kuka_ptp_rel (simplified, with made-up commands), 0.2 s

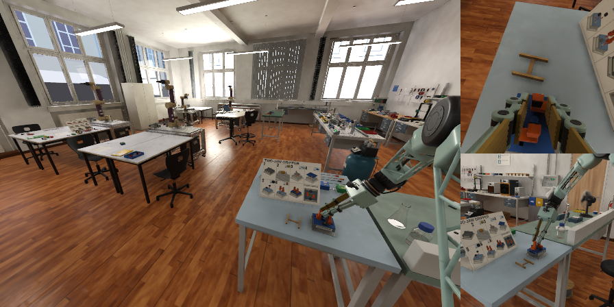R joints 23 51 85 42 62 -131, 878 -149 116, 9 61 -79, 99 -15 0, 31. Torso joints 143. Base. Camera 70 231 761, 90 21 -38, 23 -97 0

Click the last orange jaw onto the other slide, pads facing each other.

PTP_REL {A1 0.10, A2 -0.98, A3 -0.23, A4 -0.44, A5 0.93, A6 0.82}
